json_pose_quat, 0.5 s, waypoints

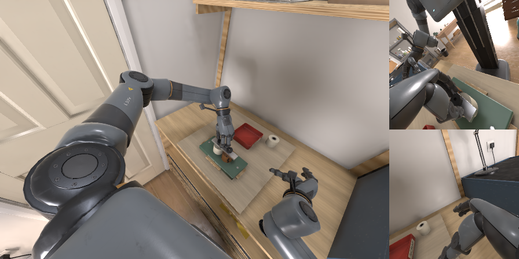R 496 -140 165, 71 39 -59, 48 -88 0, 96, tips 17 -13 122, 29 106 123, 6 107 125, -13 40 67. L 518 150 129, -1 -1 -100, 66 75 -1, 34, tips 17 -21 124, 26 -72 125, 6 -71 124, -13 -40 65. Base. Camera 118 44 640, 57 37 -73, 55 -84 0
{"right": {"position": [0.496, -0.140, 0.165], "rotation": [0.111, -0.862, -0.223, -0.441], "gripper": 0.096, "thumb": [0.017, -0.013, 0.122], "index": [0.029, 0.106, 0.123], "middle": [0.006, 0.107, 0.125], "ring": [-0.013, 0.040, 0.067]}, "left": {"position": [0.518, 0.150, 0.129], "rotation": [0.002, -0.351, -0.936, 0.004], "gripper": 0.034, "thumb": [0.017, -0.021, 0.124], "index": [0.026, -0.072, 0.125], "middle": [0.006, -0.071, 0.124], "ring": [-0.013, -0.040, 0.065]}, "base": [0.000, 0.000, 0.000]}

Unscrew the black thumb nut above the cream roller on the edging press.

{"right": {"position": [0.496, -0.141, 0.166], "rotation": [0.112, -0.862, -0.223, -0.441], "index": [0.029, 0.106, 0.124]}, "left": {"position": [0.517, 0.149, 0.128], "rotation": [0.003, -0.818, -0.575, 0.003], "middle": [0.006, -0.072, 0.125], "ring": [-0.013, -0.040, 0.066]}}
